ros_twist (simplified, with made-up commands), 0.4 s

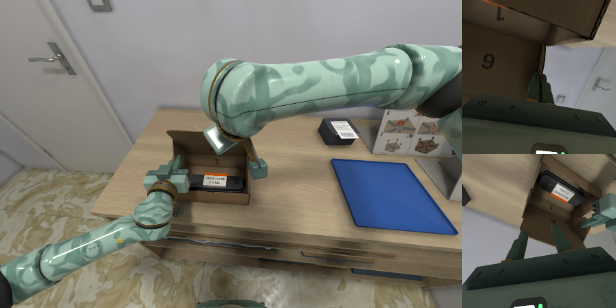R 460 -9 282, 54 0 -84, -49 81 -31, 48. L 517 171 148, 98 0 -18, 0 100 -4, 2. Base. Head 0 48. Camera 164 0 564, 67 0 -74, 0 -100 0

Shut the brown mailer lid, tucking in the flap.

right_twist: {linear: {x: 0.097, y: 0.152, z: 0.081}, angular: {x: -0.71, y: 0.22, z: 1.19}}
right_gripper: {position: 0.048}
left_twist: {linear: {x: 0.000, y: 0.000, z: 0.000}, angular: {x: 0.00, y: 0.00, z: 0.00}}
left_gripper: {position: 0.000}
cmd_vel: {linear: {x: 0.000, y: 0.000}, angular: {z: 0.000}}
head: {pan: 0.00, tilt: 0.00}
